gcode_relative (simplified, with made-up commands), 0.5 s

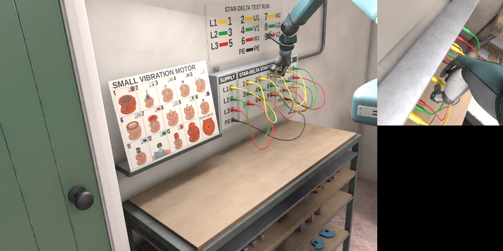R 659 -243 1169, 27 51 -82, 2 -85 -52, 14, tips 17 27 107, 17 67 108, 6 44 73. Camera -183 1025 1472, 72 -61 -33, -66 -74 -9

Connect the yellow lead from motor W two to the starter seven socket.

G91 G1 X-84.7 Y-9.4 Z23.7 A0.0 B0.0 C-4.6 S24.1
M100 (thumb) -0.9 -9.4 2.5
M100 (index) -1.5 10.9 3.6
